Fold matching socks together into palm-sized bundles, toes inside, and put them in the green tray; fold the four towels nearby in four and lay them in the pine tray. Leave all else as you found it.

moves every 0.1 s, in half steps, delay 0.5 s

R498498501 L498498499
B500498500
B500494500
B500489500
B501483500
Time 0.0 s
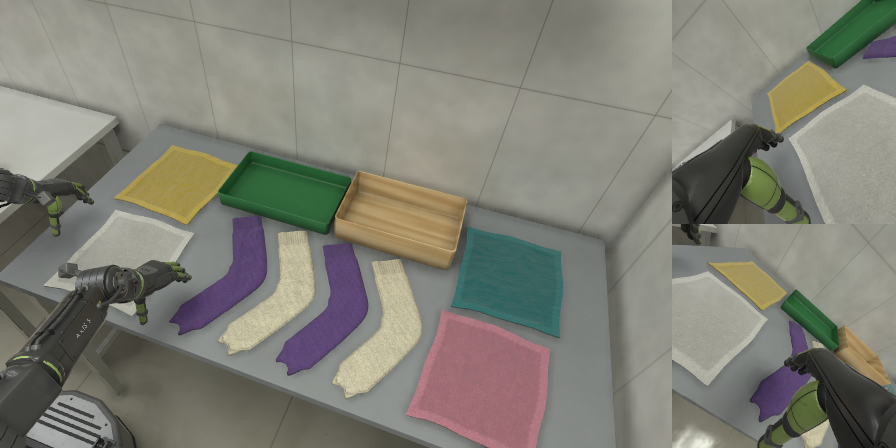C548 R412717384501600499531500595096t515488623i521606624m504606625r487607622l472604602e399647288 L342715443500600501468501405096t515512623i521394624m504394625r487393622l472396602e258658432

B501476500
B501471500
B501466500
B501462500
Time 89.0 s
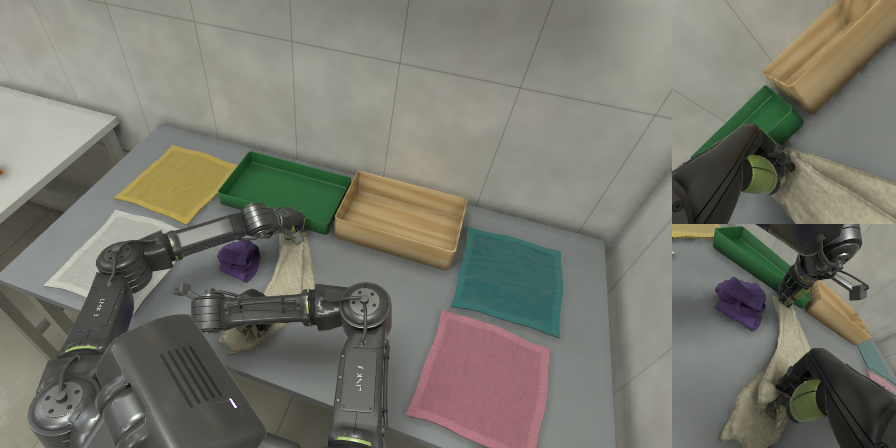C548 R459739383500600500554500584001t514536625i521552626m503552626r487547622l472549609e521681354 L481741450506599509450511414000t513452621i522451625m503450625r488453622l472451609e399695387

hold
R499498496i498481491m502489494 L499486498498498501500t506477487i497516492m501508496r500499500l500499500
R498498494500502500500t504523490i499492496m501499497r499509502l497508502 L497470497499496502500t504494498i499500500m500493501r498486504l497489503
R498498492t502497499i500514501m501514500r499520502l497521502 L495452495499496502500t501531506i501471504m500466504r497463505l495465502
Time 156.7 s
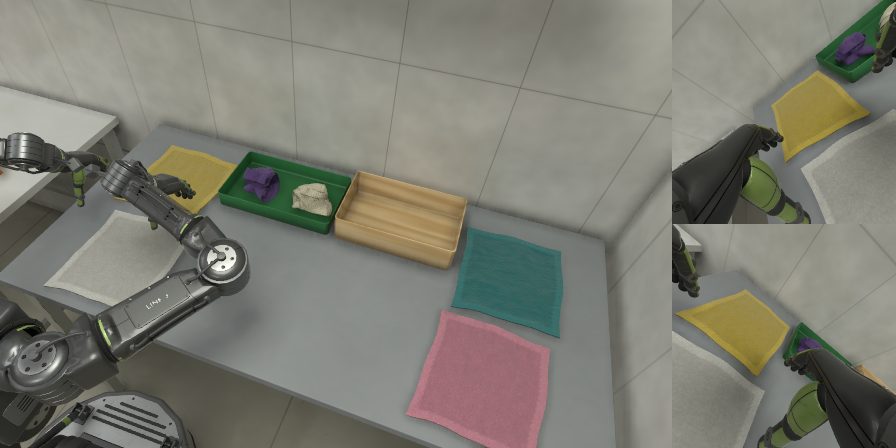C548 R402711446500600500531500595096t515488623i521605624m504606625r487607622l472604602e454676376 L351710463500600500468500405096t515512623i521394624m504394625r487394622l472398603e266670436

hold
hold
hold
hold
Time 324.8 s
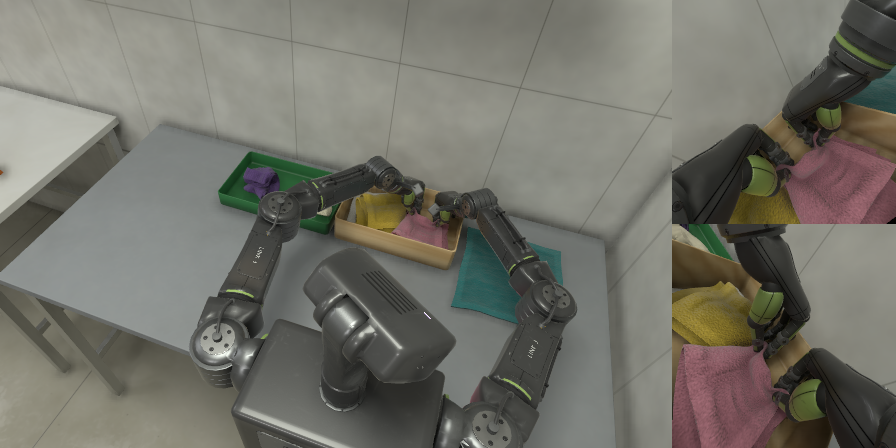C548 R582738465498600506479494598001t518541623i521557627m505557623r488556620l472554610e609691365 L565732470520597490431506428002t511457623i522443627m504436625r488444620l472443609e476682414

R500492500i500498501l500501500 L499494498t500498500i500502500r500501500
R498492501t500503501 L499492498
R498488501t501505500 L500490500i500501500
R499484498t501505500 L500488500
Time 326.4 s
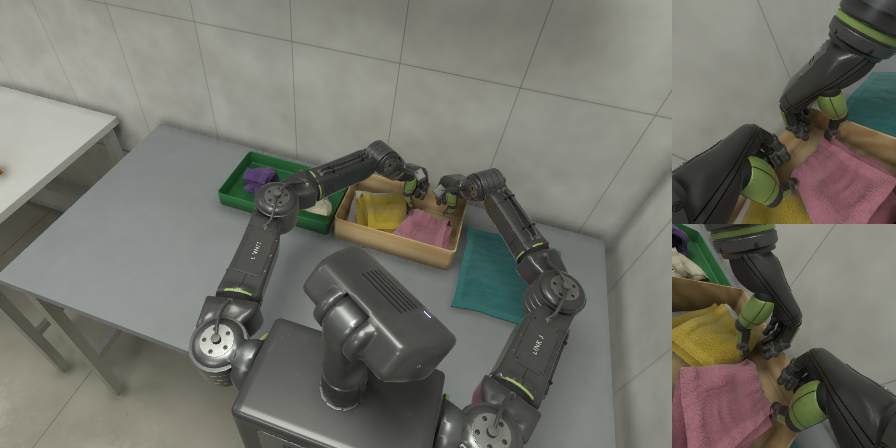C548 R582721464499600506480494598025t515527624i521567625m504567625r488567622l472569609e610682365 L564719470520598490431507428024t515473624i521434625m504434625r488434621l472431609e475676413

R497484482 L491484484
R498492494
L499498498
hold
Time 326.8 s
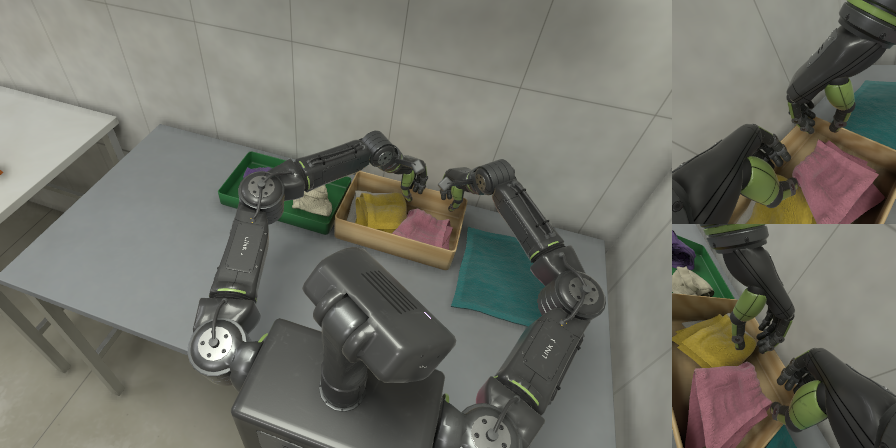C548 R582710457499600506480493598025t515527624i521567625m504567625r488567622l472569609e615677361 L560708465520598490431507428024t515473624i521434625m504434625r488434621l472431609e468668413

hold
hold
R497496497 L495498497
R496498499
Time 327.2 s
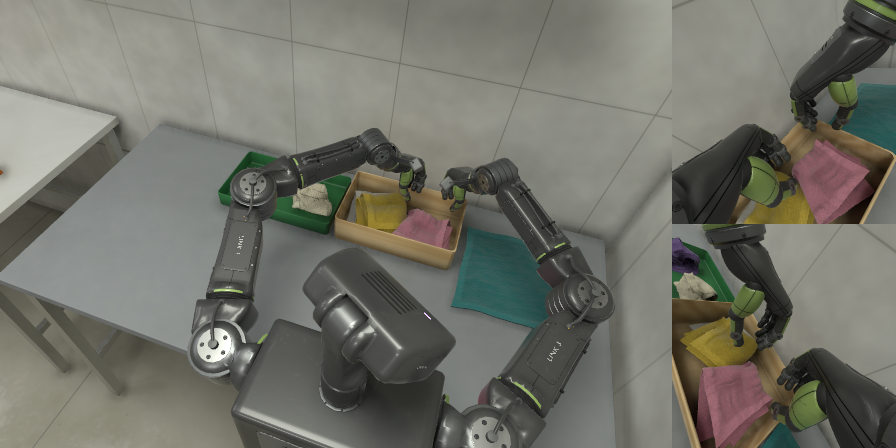C548 R582707454499600506480494598025t515527624i521567625m504567625r488567622l472569609e617675358 L559705462520598490431507428024t515473624i521434625m504434625r488434621l472431609e465666413

R496498499
hold
hold
R512498497t500494500i500506500m500506500r500506500l500507500 L499498496502492501500t500506500i500494500m500494500r500493500l500494500
R524500497499500502500t500484500i500516500m500515500r500514500l500516500 L501498496504482505500t500517500i500483500m500485500r500488501l501486500
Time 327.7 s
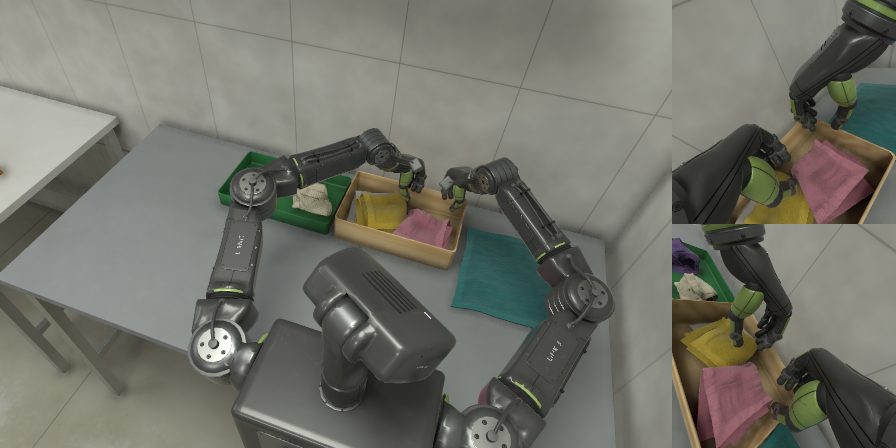C548 R582707454499600506480494598025t515527624i521567625m504567625r488567622l472569609e617675358 L558706462520598490431506428024t515473624i521434625m504434625r488434621l472431609e465666413

R533500499499502502500m500515500r500514500 L503498495505478509500m500485500r500488501
R537500500499502502500t500489500r500511500 L504500493505476511500t500511500m500489500r500489500
R541502499499502502500l500503500 L504502491505472511500i500497500l500495500
R544502500499502502500 L505500488505472511500
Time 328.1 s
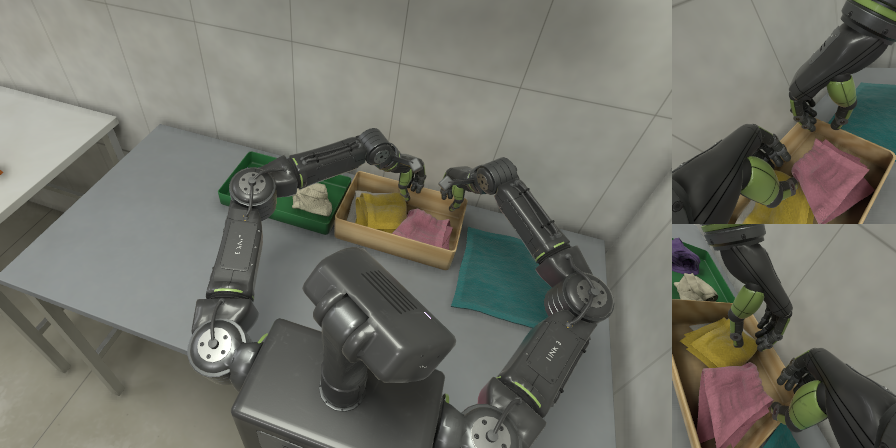C548 R581707454499600506480494598025t515527624i521567626m504567625r488567622l472569609e617675359 L558706462520598490432506427024t515473624i521434625m504434625r488433621l472431609e464666413

R544502502499502502500 L504500491506472513500e539472483
R542500503497502503500 L502500491506472513500
R538500504 L503498489503474512500
R533500505498502501500 L503500489501476510500
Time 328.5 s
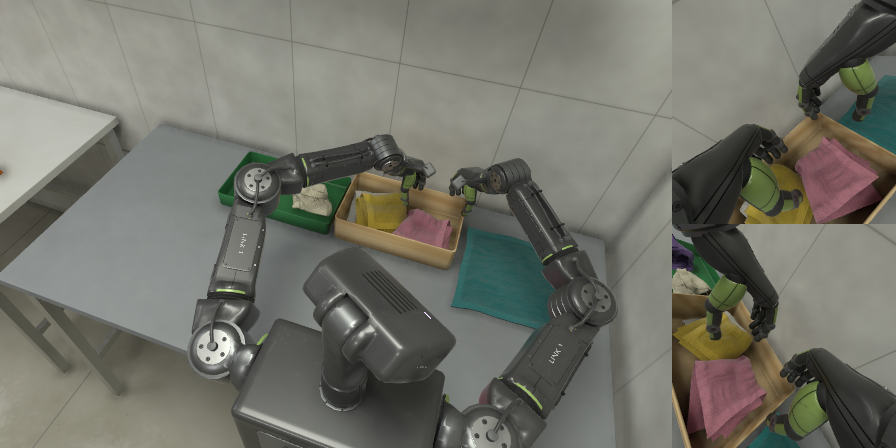C548 R589708454497600505481495598056t515512624i521582626m504582625r488582622l472584609e618676357 L559706461514599496445505417056t515489625i521417625m504418625r488419622l473417609e467661412

R531500506498502501500 L501502489501478510500
R526500505 L501500489501480510500
R522500504500502500500 L501500489500484508500
R520500503499502502500 L502500491500486508500
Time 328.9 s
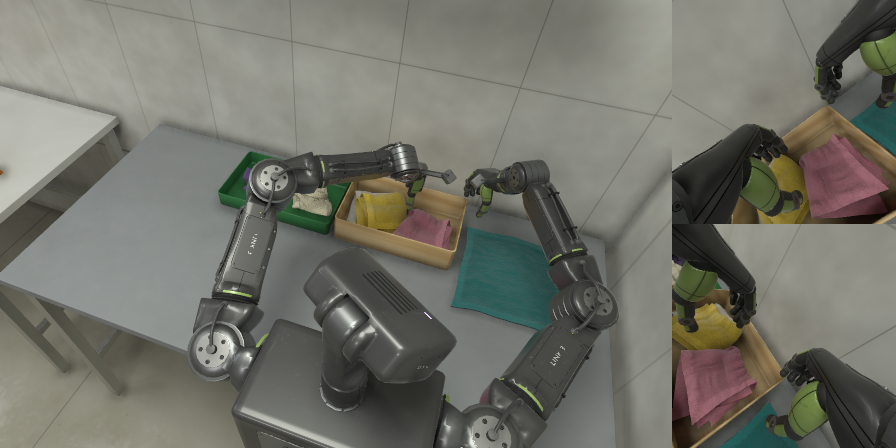C548 R599709455494600503482496598057t515511624i521582625m504583625r488583622l472585610e619677357 L560707459506600502464504407057t515489625i521417625m504417625r488417622l473414609e475655408

R518498503 L500500492502486506500
R515498502 L500500492501488504500
R506498500
L499496498
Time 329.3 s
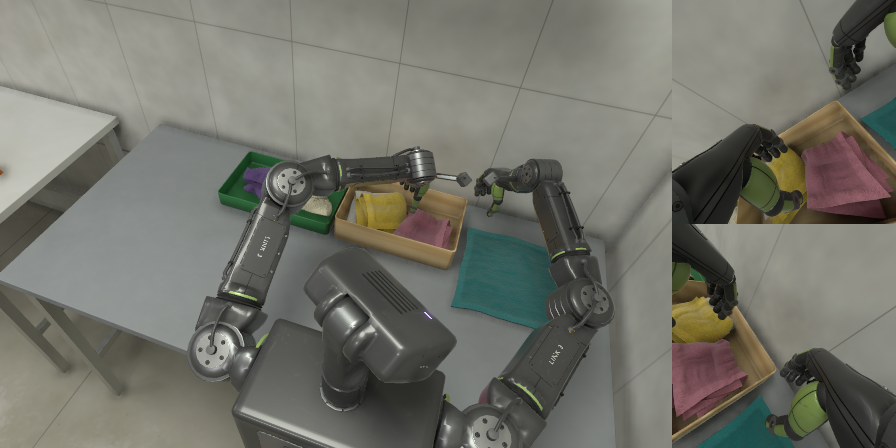C548 R606710456494600502483497599057t515511624i521582625m504583625r488583622l472585610e618678358 L561707457498600503479502402057t515489625i521417625m504417625r488417622l473414609e483653406

hold
hold
hold
hold
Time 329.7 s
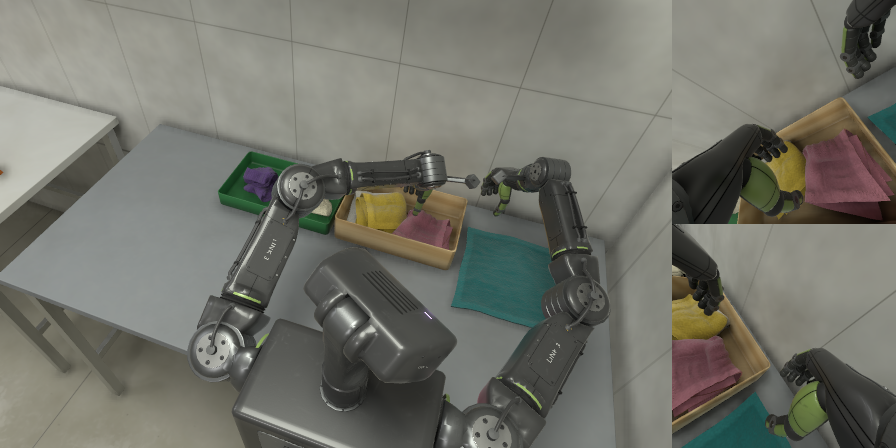C548 R610710457492600501484498599057t515511624i521582625m504583625r488583622l472585610e616678359 L561708456494600503488502401057t515489625i521417625m504417625r488417622l473414609e488653404

L496500499
hold
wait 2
B500500496
B499502484
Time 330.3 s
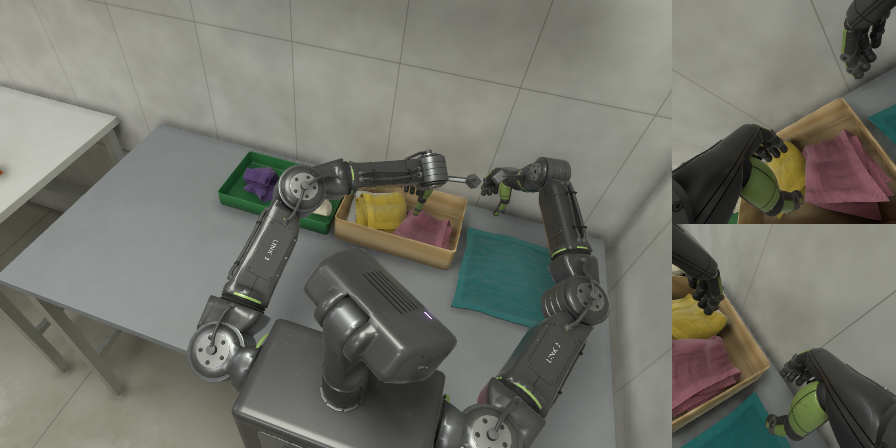C548 R610710457493600501484498599057t515511624i521582625m504583625r488583622l472585610e616678359 L561708456494600503488502401057t515489625i521417625m504417625r488417622l473414609e488653403

B499504467
B499505451
B498506441
L499498498501500502500 B498506436
B498507435
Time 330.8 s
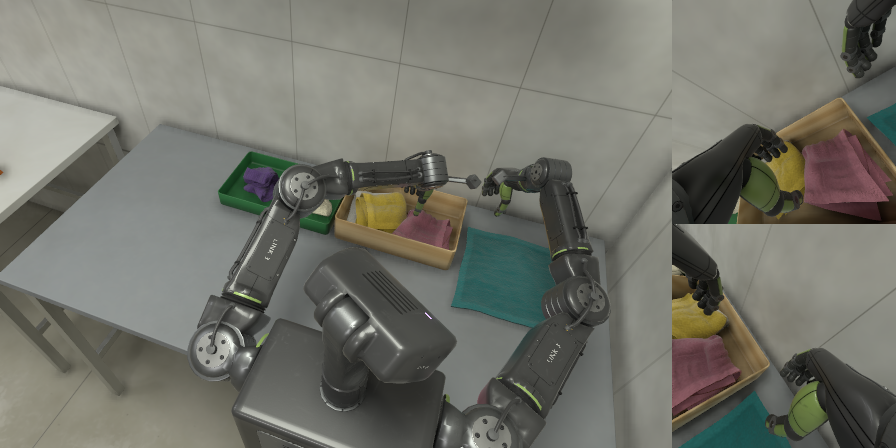C548 R611710456493600501485498599057t515511624i521582625m504583625r488583622l472585610e616678359 L562708456494600503487502401057t515489625i521417625m504417625r488417622l473414609e488654404

B498506439
B498505449
B499504462
B500502478
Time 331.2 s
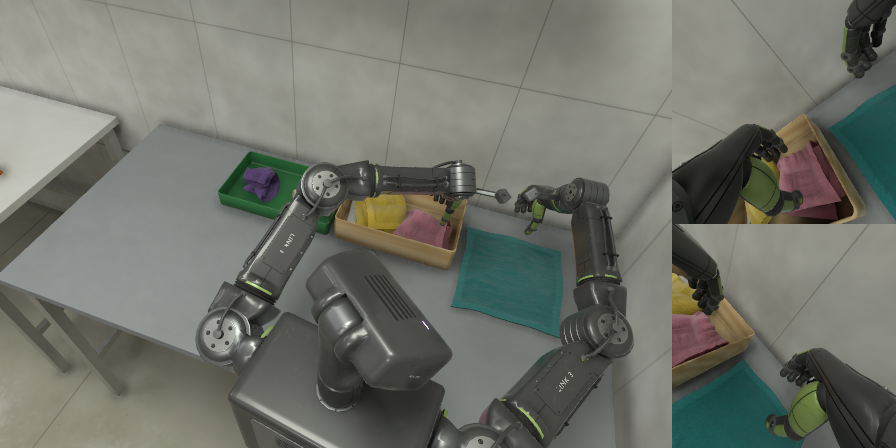C548 R630710439493600502500498600057t515511624i521582625m504583625r488583622l472585610e620678344 L582708446494600504472502404057t515489625i521417625m504417625r488417622l473414609e499653405

hold
hold
hold
hold
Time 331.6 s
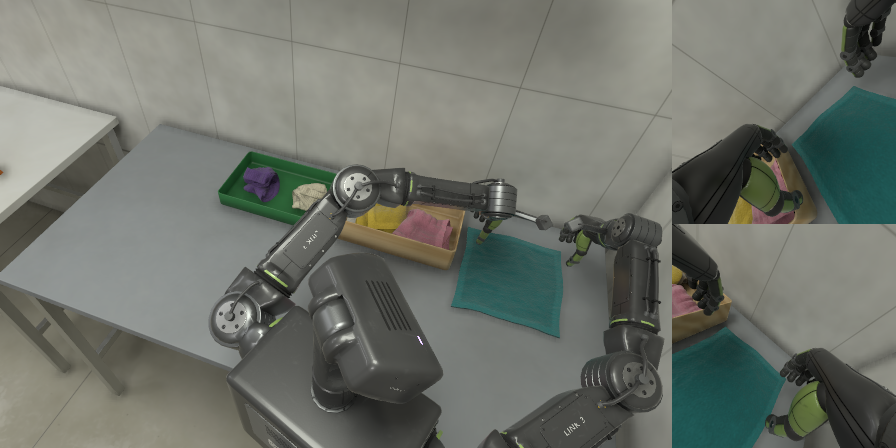C548 R648710416493600503517498598057t515511624i521582625m504583625r488583622l472585610e622678323 L602708431494600505456502410057t515489625i521417625m504417625r488417622l473414609e515654405

L496496499
hold
hold
R496518499 L496518501
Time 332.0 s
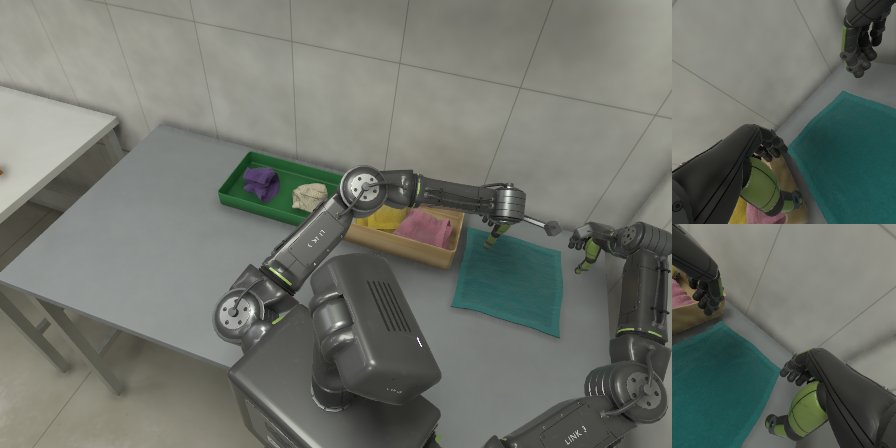C548 R650710413493600503520498598057t515511624i521582625m504583625r488583622l472585610e622678319 L604708429494600505454502411057t515489625i521417625m504417625r488417622l473414609e518654405

R492540500 L494540502
R492556500 L492556502
R494558500500502500500 L492560502500502500500
R494560500 L492562500
R496558499499502498500 L494558500e505524505
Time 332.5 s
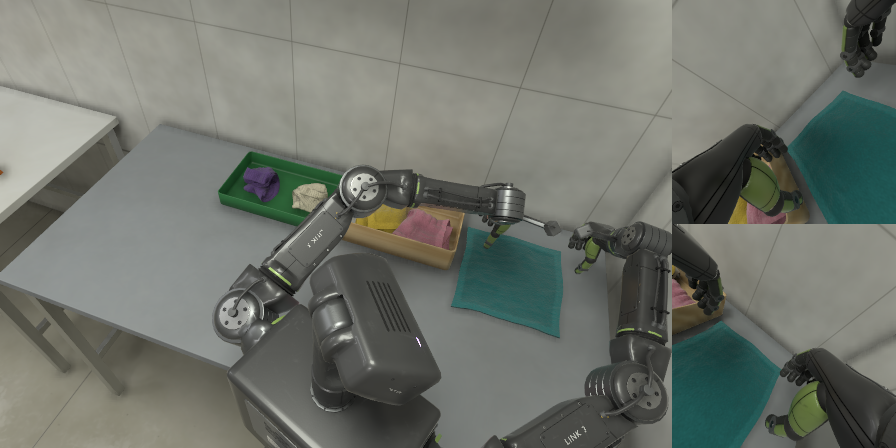C548 R650710413493600503520498598057t515511624i521582625m504583625r488583622l472585610e622678319 L604708429494600505454502411057t515489625i521417625m504417625r488417622l473414609e518654405

R496552499 L496554499
R496546499 L498548499
R496542499 L496542499e501538510
R498538499 L496538501e501540510
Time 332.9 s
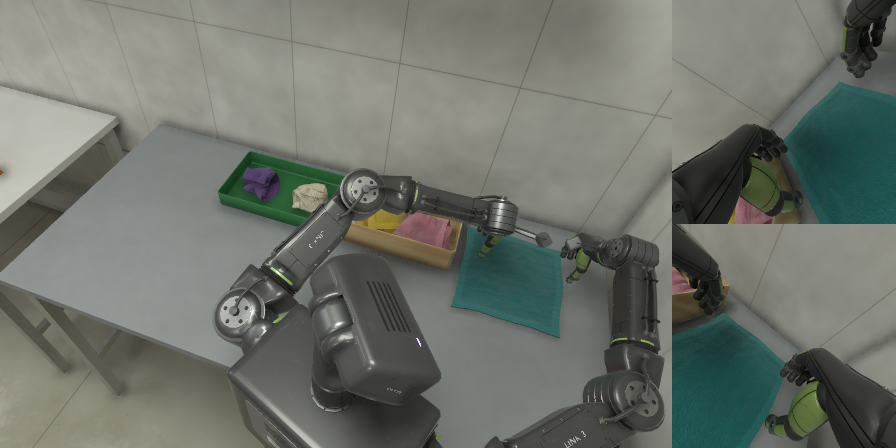C548 R649721413493600503520498598057t515511624i521582625m504583625r488583622l472585610e623684317 L603719430494600505453502412057t515489625i521417625m504417625r488417622l473414609e518659408

R498530501 L496532501
R496526499 L498526499
R496520499 L498520499
R498516499 L498514499
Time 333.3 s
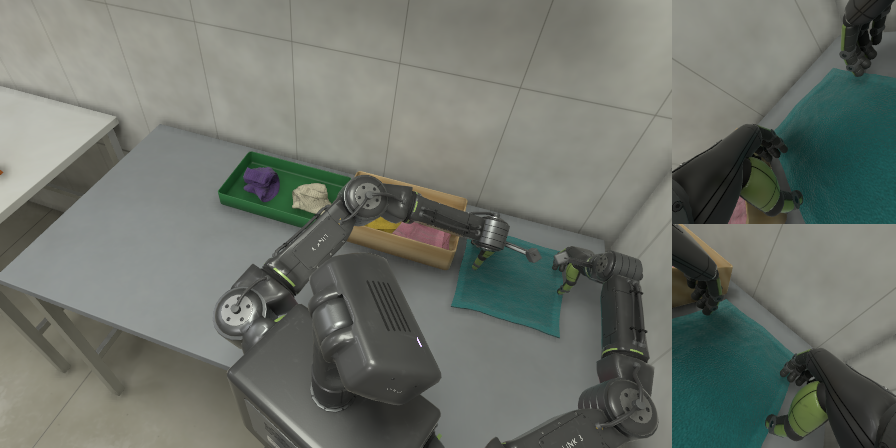C548 R649733413494600503521498598057t515511624i521582625m504583625r488583622l472585610e623690316 L603732430494600505453502412057t515489625i521417625m504417625r488417622l473414609e519664409

L498508499
hold
R498500501
hold
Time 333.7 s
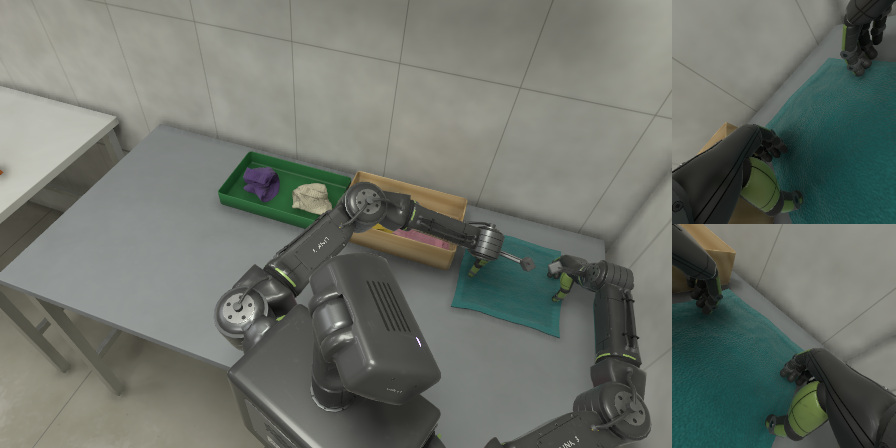C548 R649741413494600503521498598057t515511624i521582625m504583625r488583622l472585610e623694316 L603740430494600505453502412057t515489625i521417625m504417625r488417622l473414609e519670410

Rt500506500i500495500m500495500r500495500l500496500 Lt500494500i500505500m500505500r500505500l500504500
R498500499
R498502499i500495500m500495500r500495500 Lm500505500r500505500
Rt500505500i500495500m500495500r500495500l500497500 Lt501495500i500505500m500505500r500505500l500503500
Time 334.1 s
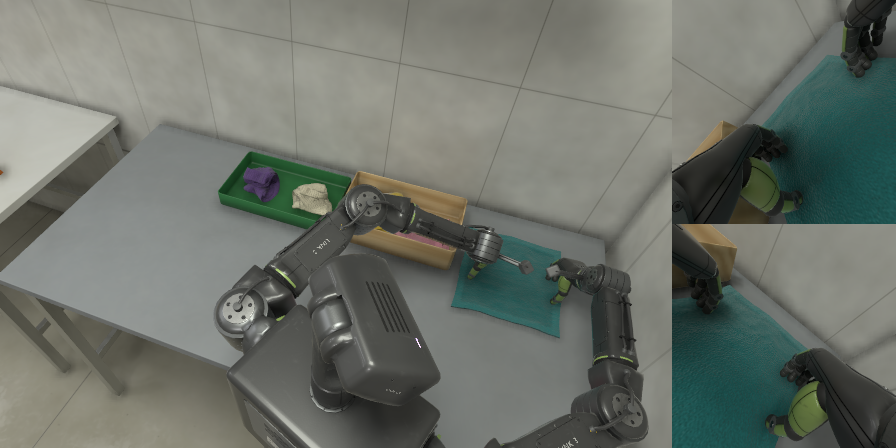C548 R649743413494600503521498598057t515511624i521582625m504583625r488583622l472585610e623695316 L603741430494600505453502412058t515490625i521417625m504417625r488417622l473414609e520671410

Ri500495500m500495500r500494500l500496500 Li500505500m500505500r500505500l500504500
Rt500504500i500495500m500495500r500494500 Lt501496500i500505500m500505500r500505500
Rt500504500i500494500m500495500r500494500l500496500 Lt501496500i500505500m500505500r500505500l500503500
Rt500504500i500494500m500495500r500494500l500496500 Lt500495500i500505500m500505500r500505500l500504500
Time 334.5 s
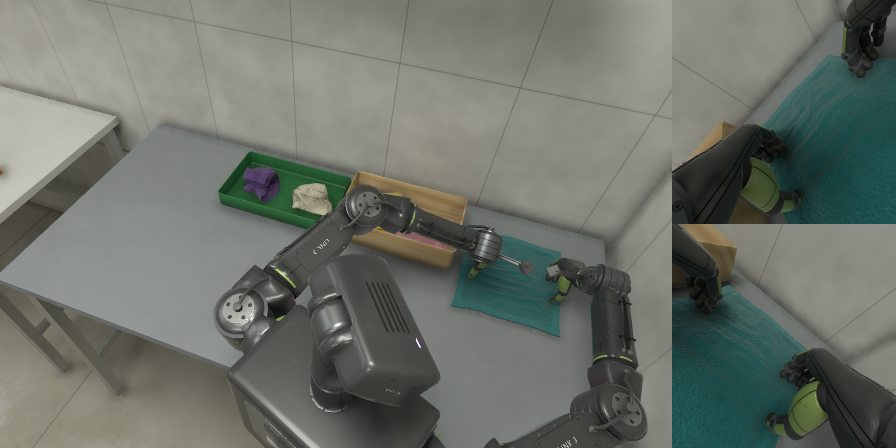C548 R649743413494600503521498598051t515514624i521579626m504580625r488580622l472582610e622695316 L603741430494600505453502412052t514487625i521420625m504420625r488420622l473418610e520671410

Rt500505500i500494500m500495500r500494500l500496500 Li500505500m500505500r500505500
Rt500505500i500494500m500495500r500494500l500496500 Lt500495500i500505500m500505500r500505500l500504500
Rt500505500i500494500m500495500r500494500l500495500 Lt501495500i500505500m500505500r500505500l500504500
Rt500505500i500494500m500495500r500494500l501495500 Lt501494500i500505500m500505500r500505500l500504500
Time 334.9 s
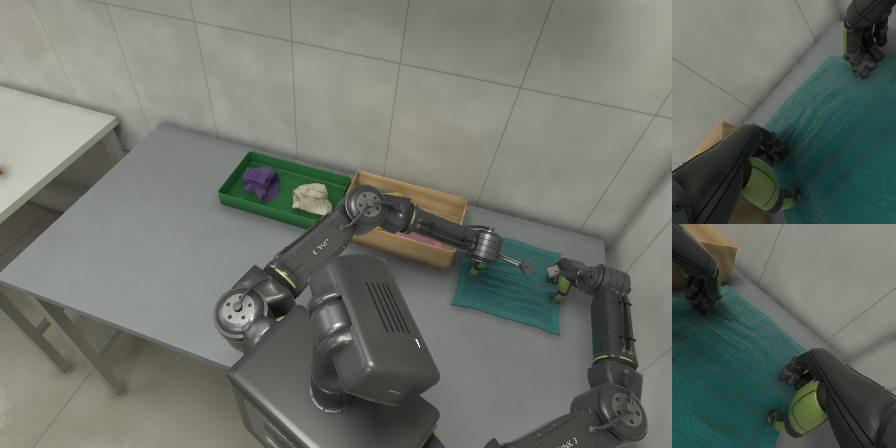C548 R649743413494600503521498598042t515517624i521574626m504574625r488573622l472578610e622695316 L603741430494600505453502412044t515484625i521424625m504426625r488426622l473422609e520671410

Rt500505500i500494500m500495500r500494499l501495500 Lt501494500i500505500m500505500r500505500l500504500
Rt500506500i500493500m500495500r500494499l500495500 Lt501494500i500506500m500505500r500505500l500505500
Rt500506499i500493499m500495500r500494500l500495500 Lt501494500i500506500m500505500r500505500l500505500
Rt500506499i500493499m500495500l500494500 Lt500494500i500506500m500505500r500505500l500505500
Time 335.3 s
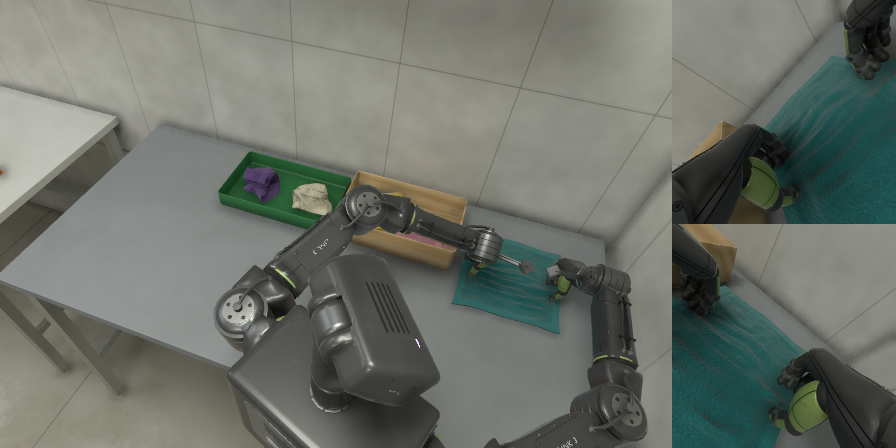C548 R649743413494600503521498598032t515521625i521567626m504568625r488566622l472573610e622695316 L603741430495600505453502412036t514481625i521429625m504431625r488432622l473426609e520671410

Rt500506499i500493499m500495500r500495500l500494500 Lt500493500i500506500m500505500r500505500l500506500
Rt500504500m500496500r500494500l500494500 Lt500494500i500506500m500505500r500505500l500506500
Rt500504500i500495499m500496500r500494500l500494500 Lt500493500i500507500m500505500r500505500l500506500
Rt500504500i500495499m500496500r500495500l500494500 Lt501493499i500507499m500506499r500505500l500506500
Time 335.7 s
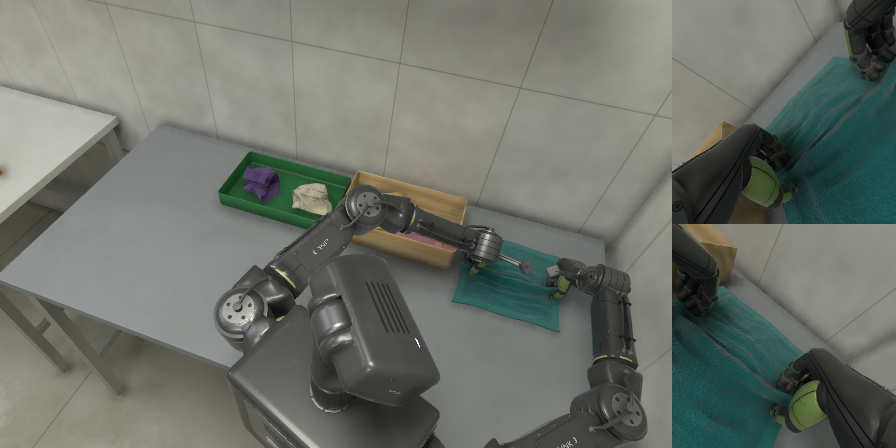C548 R649743413494600503521498598021t515526625i521560626m504562625r488559621l473567610e622695316 L603741430495600505453502412025t515476625i521435626m504437625r488438622l473431610e520671410

Rt500505500m500496500r500496500l500494500 Lt501492499i500508499m500506499r500505500l500506500
Rt500506500i499495499m500495500l500494499 Lt501491499i500507499m500506500r500506500l500506500
Rt500502500m500495500l500495499 Lt500496499m500506500l500506500
Rm500494500 Li500501499m500506499l500506500
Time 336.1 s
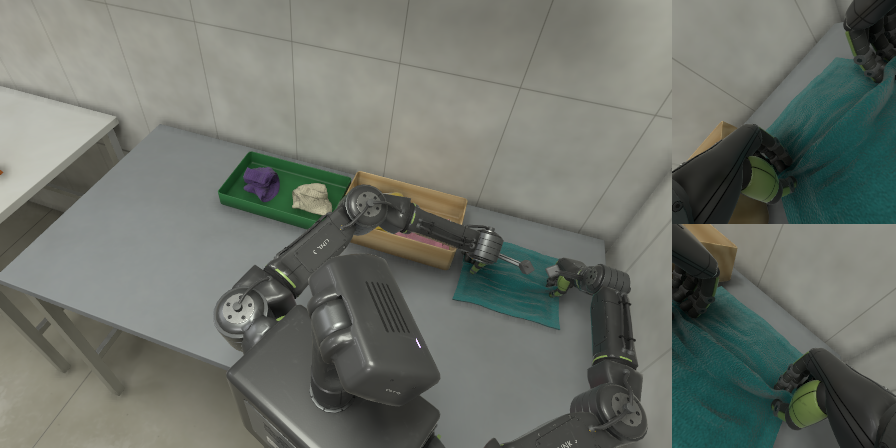C548 R649744413494600503521498598009t515531624i522553626m504556625r488553622l472560610e622695316 L603741430495600505453502412013t514469625i521441626m504443626r488444622l472438610e520671410

Rt500506499i500498499m500499499 Lt502480494i499510497m500505497
Rt501520494i499492497m500496497 Lt503467488i498516494m501508495
Rt503532488i498486494m500493495 Lt505458481i498521491m501510494
Rt504538482i498480491m500490494
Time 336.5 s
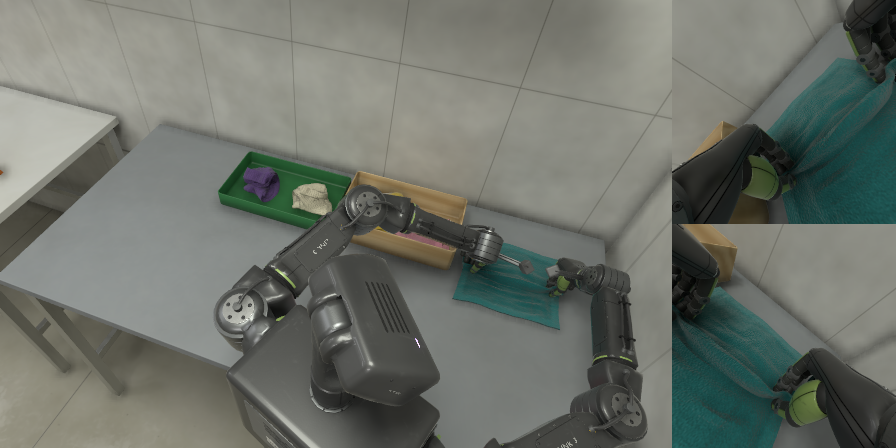C548 R649743413494600503521498598005t515532625i522551626m504553626r487548622l472552610e622695316 L603741430495600505453502412005t515468626i521447626m504447626r488450622l472445610e520671410

L494506502i500521490
Ri501480491
hold
Rt505536483
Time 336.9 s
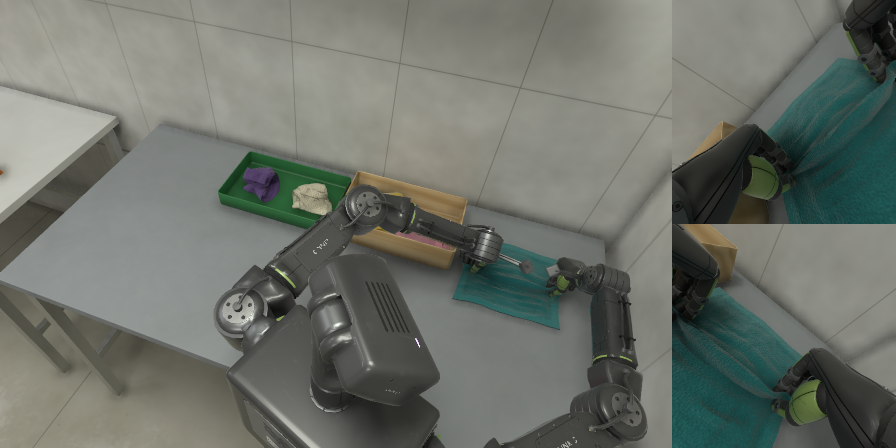C548 R649743413494600503521498598004t515532625i521551626m504552626r488547622l472549609e622695316 L603741430495600505453502412003t514467626i521448626m504449626r488453622l472451610e520671410

hold
Rm503490496
R498498499e501494502 L496502499
R498490499e502486501 L496494499
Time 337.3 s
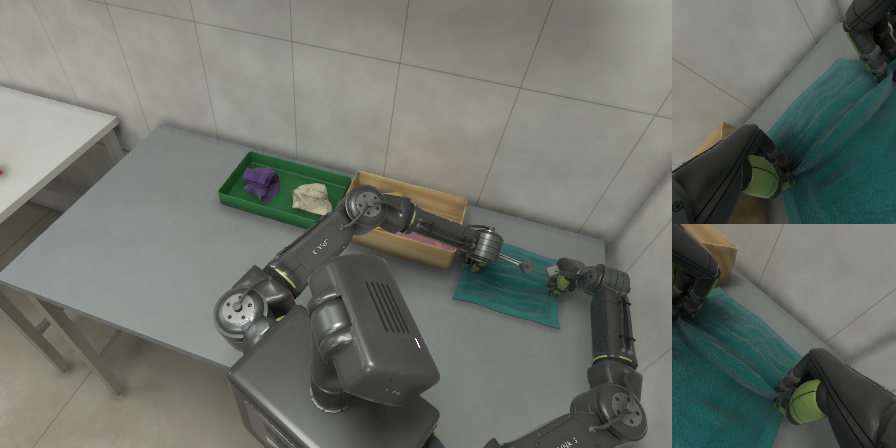C548 R649743413494600503521498598001t515535625i521551626m502551625r488547622l472549609e622695316 L603741430495600505453502412003t514466626i520449626m504448626r488453622l472451610e520671410

R498480501m500489494e501486502 L496484499
R498474499m499489494e501490502 L496476499
R498468499 L496470501
R497470497t504537482 L496472499
R498472499i497479490 L496474499
R498474499m503490495 L496476501
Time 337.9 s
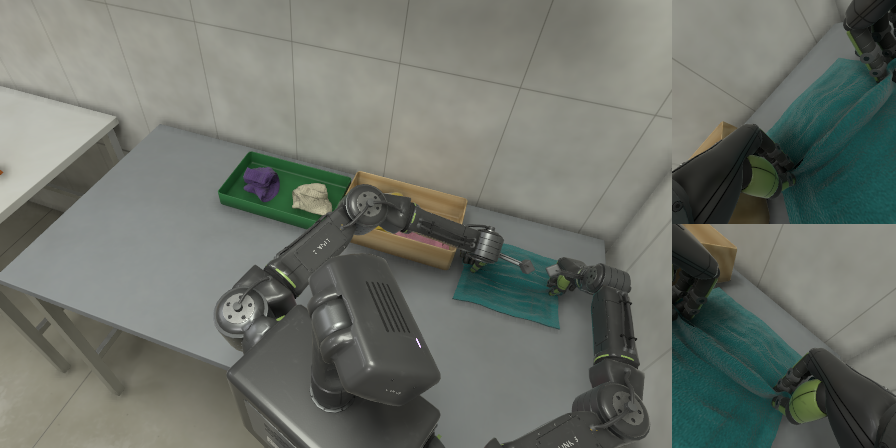C548 R649743413494600503521498598001t516535625i522550626m506551626r488547622l472549609e623694316 L603741430494600505453502412002t514466626i521449626m504448626r488453622l472451610e520671410

R498478499 L496480501
L496488501
hold
hold
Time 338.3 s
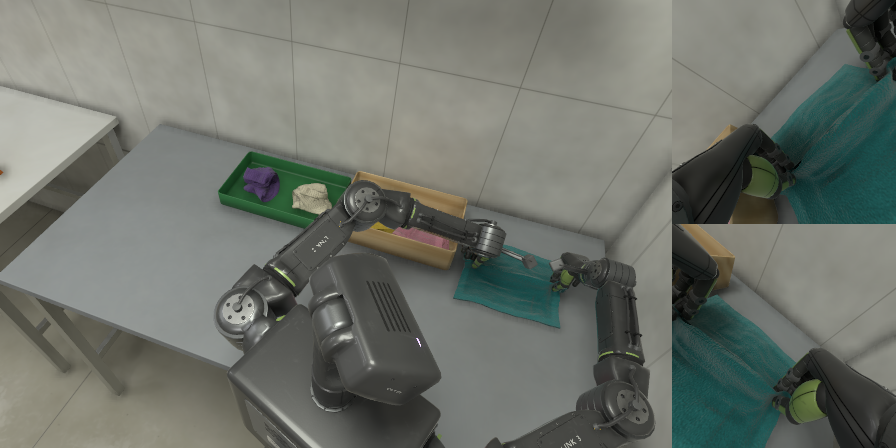C548 R649737413494600503521498598000t516535625i522551626m502550625r488547622l472549609e623691316 L603736430494600505453502412002t514466626i521449626m504448626r488453622l472451610e519668410

R498482501 L498482501
R498464501 L498464499
R498448499 L496450499e495476495
R495442497 L496444499e494472493
